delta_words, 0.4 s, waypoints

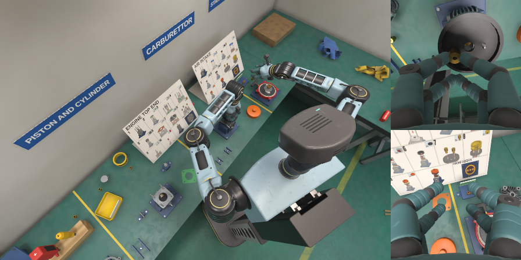R 354 892 829, -43 67 61, 82 0 57, 32, tips 19 -24 131, 19 24 131, -19 24 131, -19 -24 131. L 197 952 548, 7 99 -11, 81 1 58, 9, tips 19 11 130, 19 -14 131, -19 -5 130, -19 4 129. Base. Camera 1144, 0 90 44, 100 0 0

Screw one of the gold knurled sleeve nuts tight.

R right 0 open 1t500500500i500501500m500500500r500500500 L left 3 up 1 near 1 cw 8 close 9t500468478i500545461m500541460r500459460 B500500500
